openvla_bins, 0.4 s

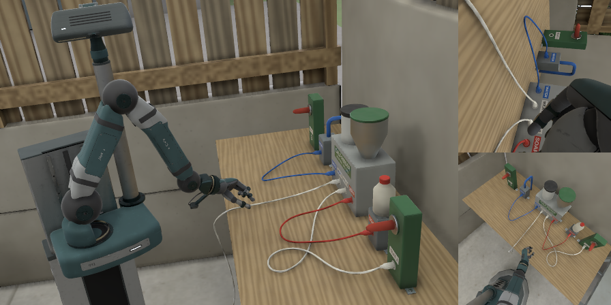R 68 169 1610, 79 61 3, 36 -51 78, 14, tips 15 26 124, 15 67 125, 6 44 74. Base. Camera 1780, -11 -90 -42

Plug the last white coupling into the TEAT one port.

128 128 128 128 128 128 37 128 128 128 128 128 128 128 128 128 128 128 165
